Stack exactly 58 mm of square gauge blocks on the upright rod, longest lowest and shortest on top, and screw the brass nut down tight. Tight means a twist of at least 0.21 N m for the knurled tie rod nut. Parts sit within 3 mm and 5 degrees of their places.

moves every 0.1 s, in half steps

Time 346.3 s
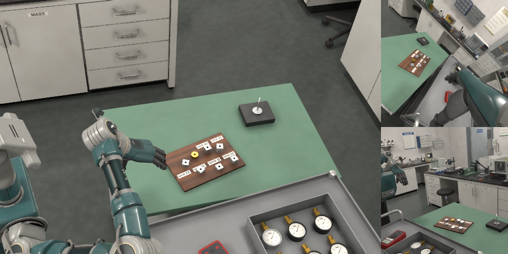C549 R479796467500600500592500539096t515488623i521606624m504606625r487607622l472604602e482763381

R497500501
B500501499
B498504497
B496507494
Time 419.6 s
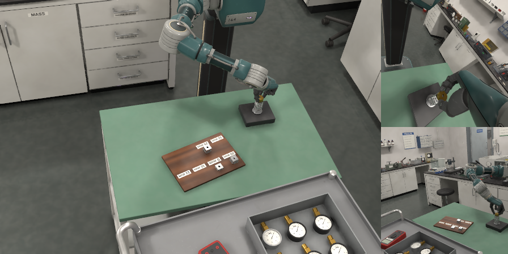C549 R584858603499600500572501570019t513531624i524564625m507566625r490541557l479541552e499793611

R500498504498612499500
R500498504498604499500t506529487m499484493r500501499e448436537
R500498504499584497500
R501498503498554499500
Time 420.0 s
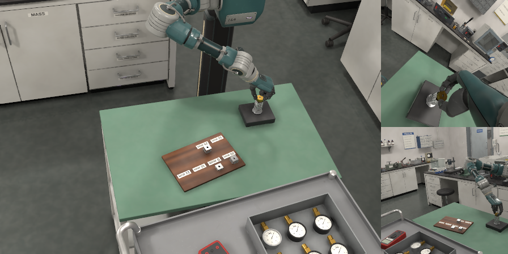C549 R584858603500600501599500513019t514531624i524564625m506566625r490542556l478542551e488781618

R501498503498534499500
R501498503497526501500e518450514
R501498503499526502500t505522492i497488496m499488496r500501499
R501500503499526502500t505521493
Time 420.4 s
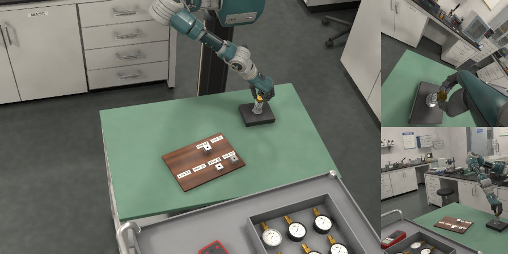C549 R584858603500600501599500488019t516531624i524564625m506565625r490543556l478542551e491770622

R500500504499528502500t504520493i498489496m499489496
R500500504499528502500m500490496
R498500504499528502500t503523491i498487495m500488495e545448522
R499500504499528502500t503527489i498485495m500487494e523474512
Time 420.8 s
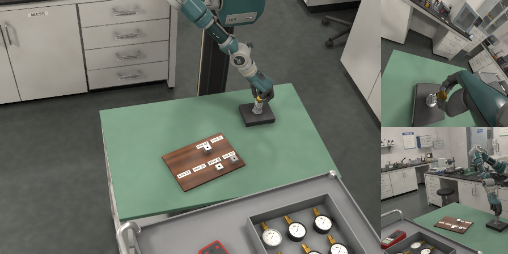C549 R584858603500600500595500468019t516531624i524565625m506565625r490543556l478542551e501757627

R500500506500528500500t503529488i497483495m500485494e502498501
R500500504500528500500
R500500504500530500500i497484494
R500500504499530502500i498483494e470544479
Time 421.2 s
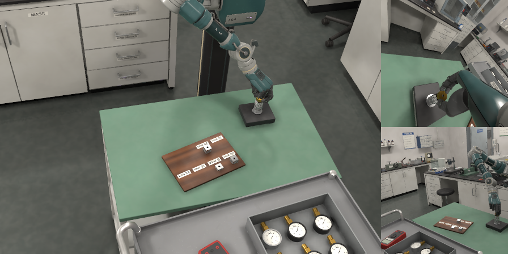C549 R584858603500600500586500449019t516531624i523565625m506566625r490543556l478542551e499759626

R501500503499530502500e474546479
R501500503499530502500
R500500504500530500500
R500500504500542500500t503521492i497488495m499489495
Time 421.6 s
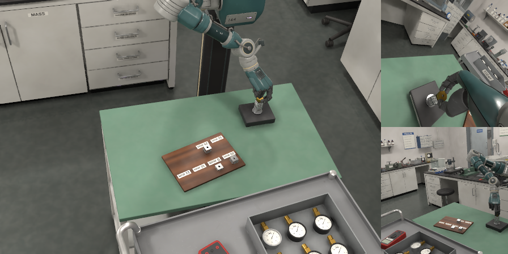C549 R584858603501600500573500431019t515531624i525564625m507566625r490543556l478542551e496766622

R501500503501572503500t504524490i497486495m499487494e544508483
R503500503501600503500t504527489i497485495m499485494e581496481
R503500503499616502500t503529488i497483494
R504500501499620502500e617496487
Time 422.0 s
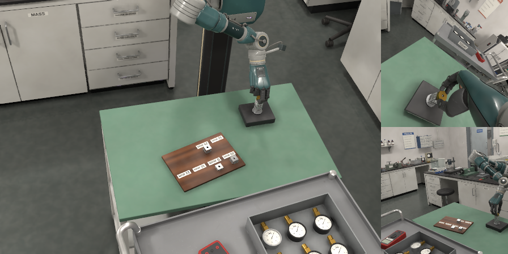C549 R585858603501600500508500400019t516531624i524564625m506565625r490543556l478542551e510766619

R504502501499622502500
R502502501501624503500
R502500501501624503500
R502500501501622503500
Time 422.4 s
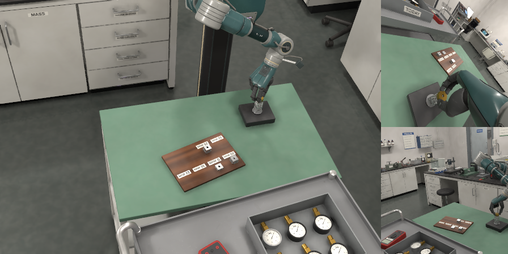C549 R585858603500600499427500432019t516531624i523564625m506565625r490543556l478542551e531769617

R500502500502622501500
R499502502502616501500e553508508
R499504504501598503500e576450546
R500502504499574502500e586430565
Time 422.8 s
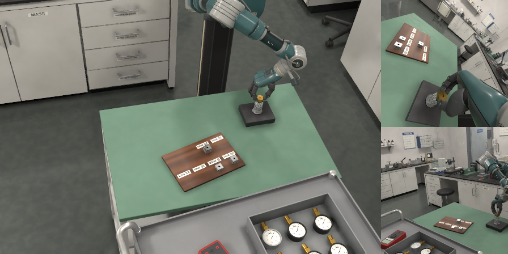C549 R585858603499600500400499502019t516531624i523564625m506564625r490543556l478542551e544769620

R501500503498542499500e555458546
hold
R499502502501502498500
hold
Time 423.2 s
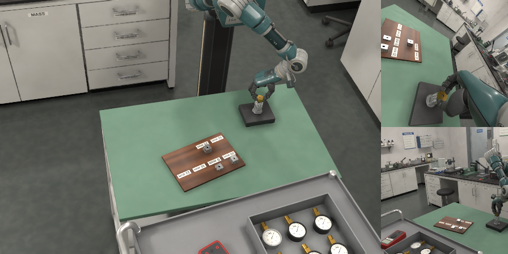C549 R585858602500600499401500515020t516530624i523564625m506565625r490543556l478542551e551763626

Rt501523491i498488496m500490496
Rt500508498i499496499m500496499
Rt500499500i500501500m500501500
Rt500499500i500501500m500501500
R501502503501496498500t500499500i500502500m500502500
R501502503502482501500t500498500i500502500m500502500e490506492
R501500503500464500500t500494500i500506500m500506500r500499501l500499501e476514479
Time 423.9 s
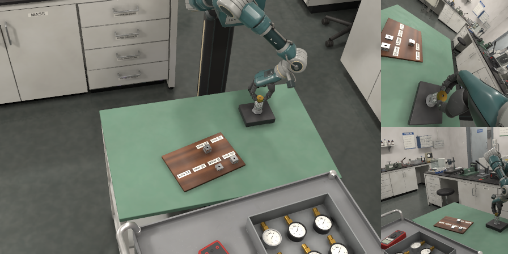C549 R585858603500600500401500512024t516528624i523566625m506567625r490543556l478542551e550763626

R500500504500432500500t500493500i500506500r500499502e450526465
R498498504501402498500t499495500m501503500r500499505l500498505e432532460
R499498502501388498500t499499500i500501500r500499504e423534462
R501498503499386497500i500499500r500499507e418532469
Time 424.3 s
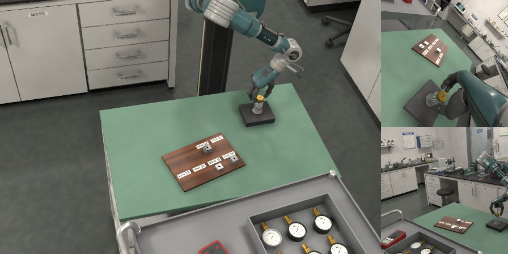C549 R585858603500600501410500457036t516522624i523572625m506572625r490542559l478540554e537769618

R503498503499386497500l501498503
R500498504498386499500r500499505l501499503
R499498504498386499500
R499500504499386497500e390500505
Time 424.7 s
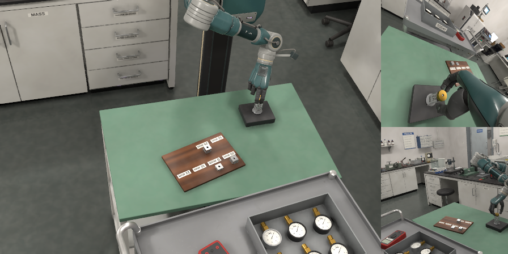C549 R585858603499600501482500402034t515522624i523571625m507571625r490540566l479538558e518770616

R499500502499386497500l500501501
R499500502498388499500e390512516
R497498501500398500500
R500498500501408498500l500500501e431504522
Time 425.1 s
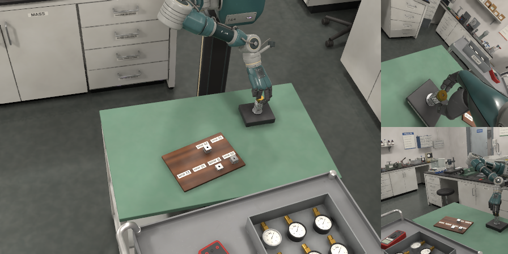C549 R584858604499600500559501419034t515522624i523571625m507571625r490540566l479539559e497772619

R500500500501420498500
R500500500501434498500
R501498498501446498500
R501498498501452498500e488506502
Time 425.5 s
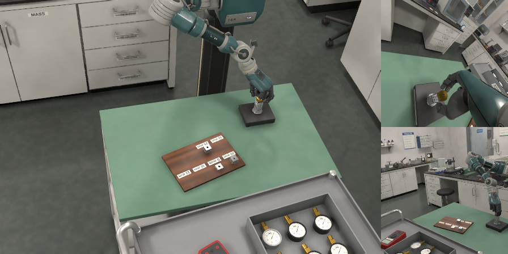C549 R584858604499600500589501454034t515522624i523571625m507571625r490540566l479539560e491770622

R501498498501452498500e470550490
R502498501501446498500e454598479
R500500500500438500500e462618476
R500500500498434499500e479614478
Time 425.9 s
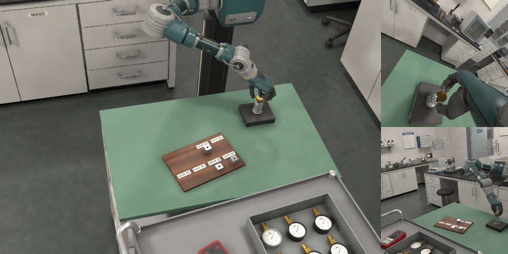C549 R584858603500600500600500496034t515522624i523571625m507571625r490540566l479539560e484786618

R502498501498428499500e503614477
R500500500500410500500
R500502500500392500500
R504498501499386497500
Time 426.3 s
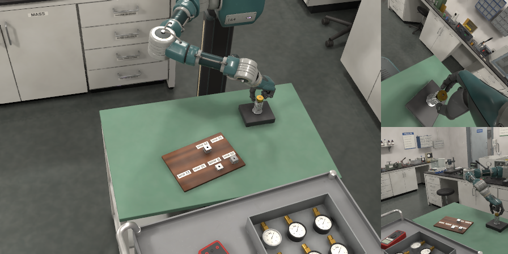C549 R583858603499600500582500557034t515522624i523571625m507571625r490540566l479539560e490804613

R506498502500384500500
R504500501500384500500e608504473
R504500501497384501500e609486481
R504498500497384501500e603482490
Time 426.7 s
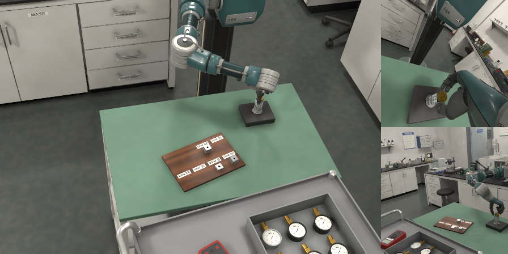C549 R584858603501600501523499597034t515522624i523571625m507571625r490540566l479539560e511807608

R506500502497384501500e603462496
R506500502497384501500e595428506
R502498501495390502500e577426512
R500496500495408502500
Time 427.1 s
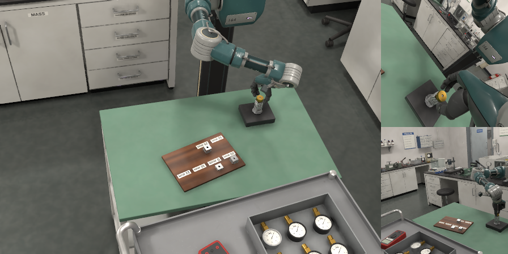C549 R585858603501600501435500576034t515522624i523571625m507571625r490540566l479539560e529796609

R500500500497432501500e532480506
R502500501499464502500
R502498501
hold
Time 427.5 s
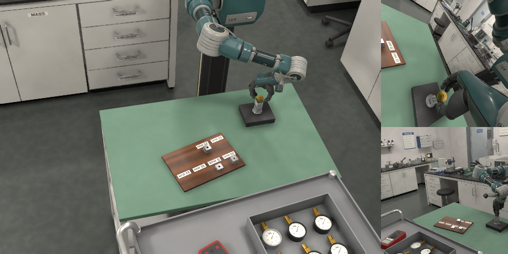C549 R584858603499600501414499552034t515522624i523571625m507571625r490540566l479539560e533793609

R501498503498500499500
R501500503
hold
hold
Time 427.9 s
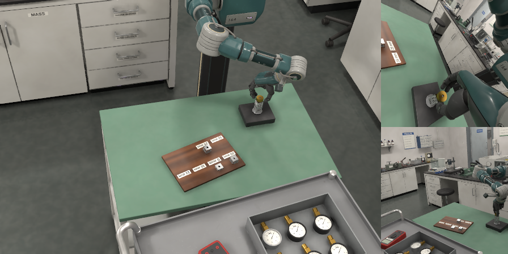C549 R584858602500600500414500552034t515522624i523571625m507571625r490540566l479539560e533793609

hold
R501500503
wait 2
R501500503500502500500t500503500i500497500m500497500
Rt500509500i500492500m500491500
R501498503500502500500t500503500i500499500m500499500
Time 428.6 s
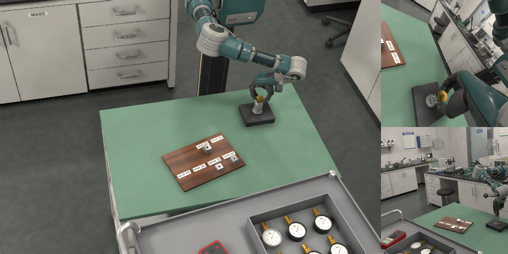C549 R584858602500600500415500552028t515525624i523568625m507568625r490540566l479539560e533793609

R501498503500504500500t501513497i500494499m499494498r500501498l500500498
R501498503500506500500t502523492i499490497m499490495r500500497l501500497
R501500503500510500500t503531488i498485496m499485494
R501498503500526500500r500500497l501501497
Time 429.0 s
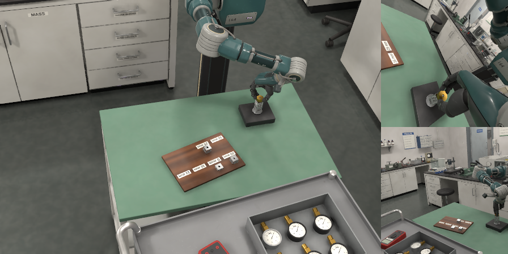C549 R585858602500600500419500558020t515531623i524565625m506566624r491540563l479539557e532793609

R499498502500548500500t503529488i498486495m500485494r500500497
R498498504500580500500t503529488i498485495l500500498e465512495
R498498504500606500500r500500497l500500498e444508495
R498498504500620500500l500500498
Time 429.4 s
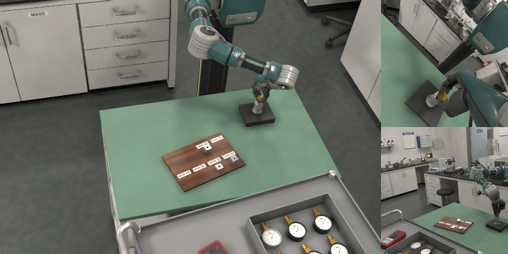C549 R584858602500600500469500595019t514531624i524564625m506566624r491540560l479540554e525795608

R499498504500622500500e409500502
R499498504500622500500t505530487r499501497l500501498
R500498504500622500500e394488517
R500498504500622500500
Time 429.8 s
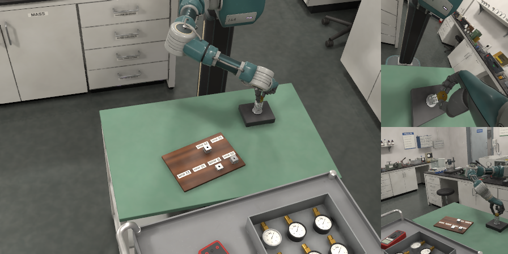C549 R584859603499600500555501584019t513531623i524564625m507566624r490541557l479541552e504794610

R500498504500620500500e405468533
R500498504498612499500t507530488m499484494r500502499l500501499
R501498503498604499500e451436536
R501498503499584497500
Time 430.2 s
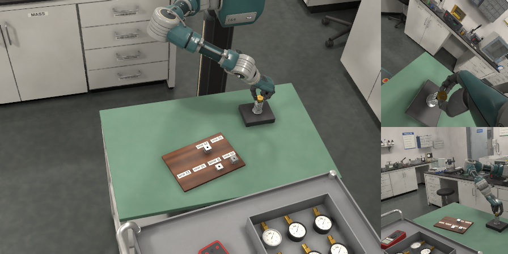C549 R584859603499600500596501527019t515531624i524564625m506566625r490542556l478542551e489785617

R500498504499554497500
R500498504498532499500
R501500503499526502500e516452513
R501500503499526502500
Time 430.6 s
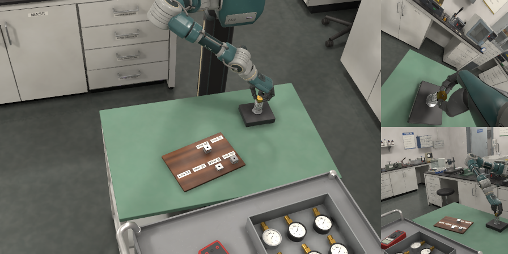C549 R584858603500600501600500493019t515531624i524565625m506565625r490543556l478542551e490774621

R501500503499526502500
R501500503499526502500
R500500504499526502500
R500500504499526502500e547444523
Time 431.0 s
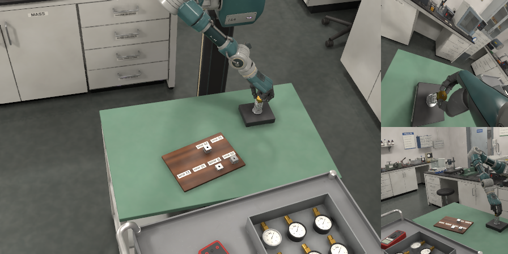C549 R584858603500600500597500475019t516531624i524565625m506565625r490543556l478542551e498760625

R499500504499526502500e527470513
R499502504500528500500e507492503
R500502504500530500500
R500500504500530500500e472536484
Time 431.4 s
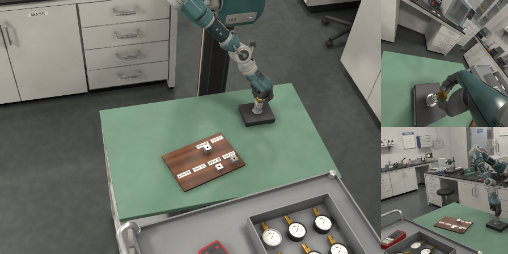C549 R584858603500600500591500458019t516532624i524565625m506566625r490543556l478542551e501757627

R500500504500530500500e465548479
R501500503500530500500e470548479
R501500503499530502500
R501500503499532502500
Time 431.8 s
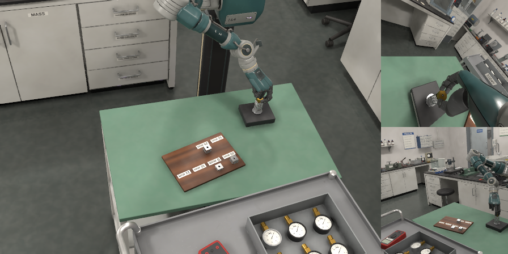C549 R584858603500600500580500440019t516532624i524565625m506566625r490543556l478542551e495765623

R503500503500536500500t503528487i497484494
R503502503500564500500
R503502503501596503500e570504476
R504502501501616503500e603492479
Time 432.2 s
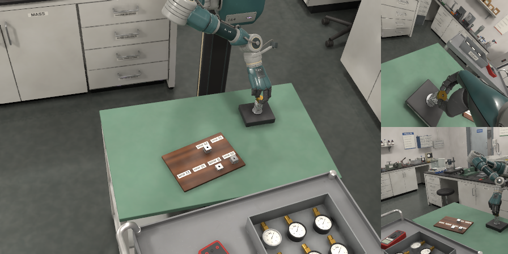C549 R584858603500600501534501406019t516531623i523565625m506565625r490543556l478542551e503768619

R504502501499622502500
R502502501499622502500e614504490
R502500501499622502500e599522490
R502500501501624503500
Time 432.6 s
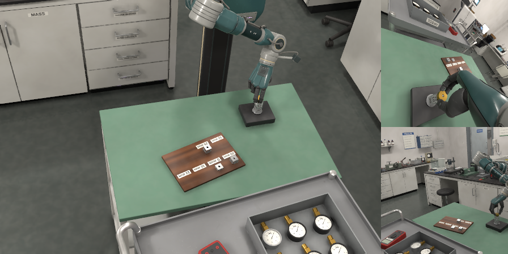C549 R585858603500600499458500409019t516531623i523564624m506565625r490543556l478542551e525768617

R502502501502622501500
R502502501500614500500e554530494
R501500503500604500500
R500502504501594503500e559474526
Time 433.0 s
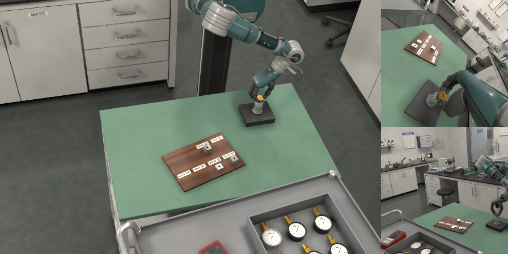C549 R585858603500600500402500479019t516530623i523564624m506564625r490543556l478542551e537775615

R499504504504582501500e587424563
R501500503500562500500t502530488i498486496m500487495e581430567
R502500501499530497500
R500502500501508498500
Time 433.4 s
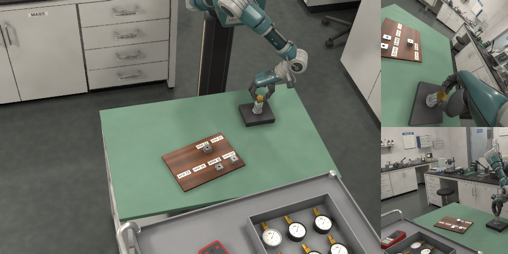C549 R585858603500600500401500515019t516531623i523565625m506565625r490543556l478542551e551763626

hold
hold
Rt501517495i499492498m500492497
R499502502500500500500t500502500i500499500m500499500e506498502
Rt500499500i500501500m500501500e506498502
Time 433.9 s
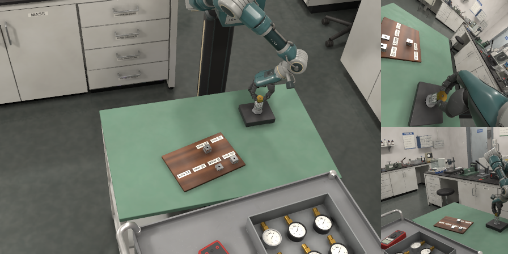C549 R585858603499600500401499516022t516528624i524565625m506565625r490543556l478542551e551763626

R501502503498494499500t500499500i500502500m500502500
R501502503501480498500t500499500i500502500m500502500e485508490
R501500503501462498500t500498500i500503500m500503500e469518476
R499502502501430498500t500494500i500506500m500505500r500498502l500499501e448526464
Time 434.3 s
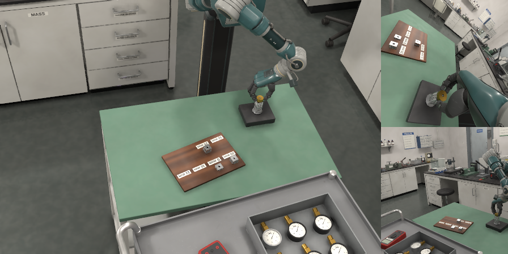C549 R585858603500600500400500502026t516527624i524567625m506568625r490543556l478542551e548764624

R499500504500402500500t499494500m500504500r500497504l500499503e434532460
R500498504498390499500t499496500i500503500r500498506l500499503e424532463
R503498503499388497500t499499500i500499500l501498506e418534467
R503498503499388497500i500499500r500500503l500499503
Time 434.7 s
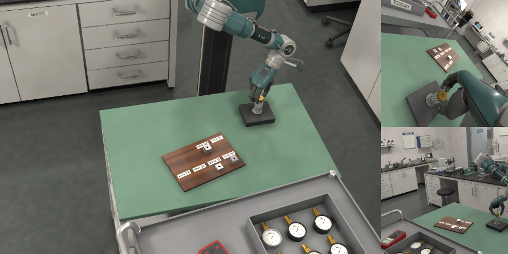C549 R585859603500600501434501425035t515522624i524571625m506571625r490540562l478540556e533771617

R501498503498388499500r500500502l500500503
R499498504498388499500r500500502l500500502
R499500504501388498500r500500502e395498505
R499500502501388498500r500500502
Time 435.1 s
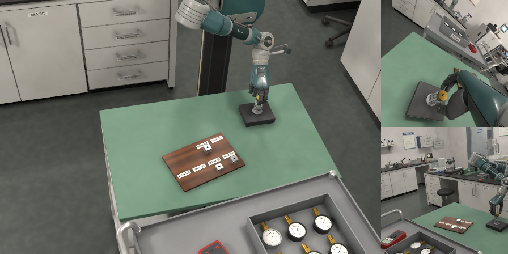C549 R584859604500600501511501401034t515522624i524571625m506571625r490540564l478539558e513770616

R499498502498388499500r500500502l501500501e390510516
R497498501499396497500
R499498502501406498500e426502522
R500500500501420498500
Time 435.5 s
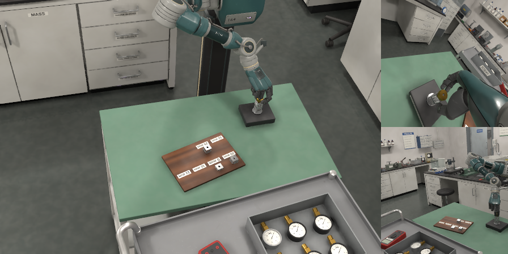C549 R584859604499600500570501428034t515522624i524571625m506571625r490540566l479539559e494772620

R501500498501436498500
R501500498501448498500
R501498498500452500500
R501498498500452500500e481526494
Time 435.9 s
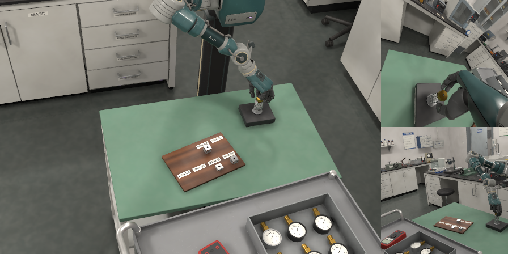C549 R584859603499600500595501468034t515522624i524571625m506571625r490540566l479539559e492769622

R503498499500450500500e458578481
R499500502501444498500e453608477
R499498502501440498500e468612478
R501498503498436499500e487606480
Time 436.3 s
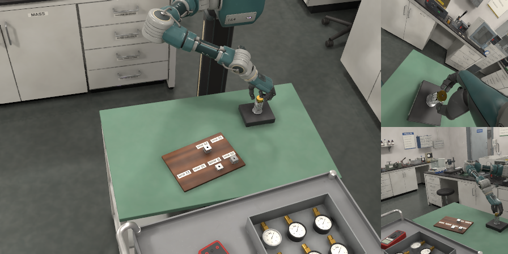C549 R584858603500600500600500508034t515522624i524571625m506571625r490540566l479539559e484787618

R502500501498420499500e514600476
R502500501500402500500
R502500501501392498500
R504500501501388498500e588526469
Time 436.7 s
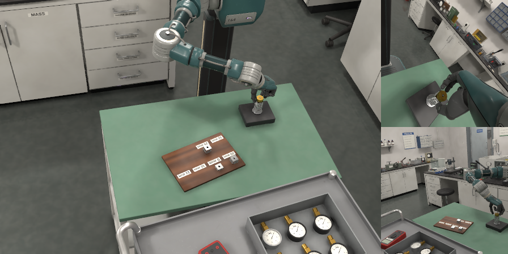C549 R583859603500600500570500571034t515522624i524571625m506571625r490540566l479539559e492804612

R504500501500386500500
R504500501497386501500e611500476
R504502501497386501500e607484485
R504500501497386501500
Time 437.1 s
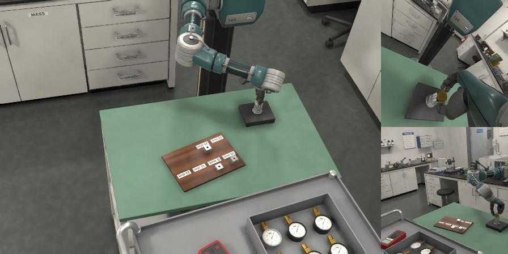C549 R584859603501600501495499600034t515522624i524571625m506571625r490540566l479539559e513804608

R504500501497386501500e595468500
R504500502497388503500e588442507
R502498501495404502500e565448509
R502498501497424501500
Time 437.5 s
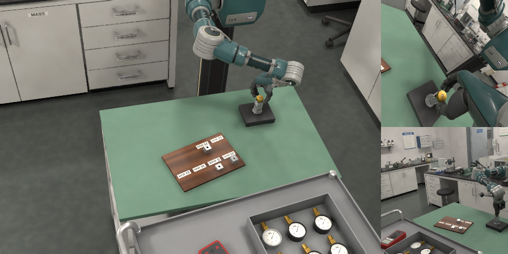C549 R585859603501600501433500574034t515522624i524571625m506571625r490540566l479539559e529796609

R500500500497454501500
hold
hold
R501498503499500502500
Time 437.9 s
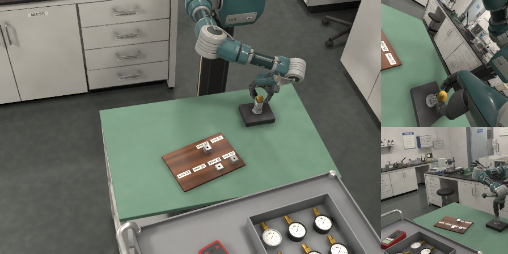C549 R584859602500600500419500559034t515522624i524571625m506571625r490540566l479539559e532795609

hold
hold
R501500503500502500500t500502500i500499500m500498500
Rt500507500i500493500m500492500
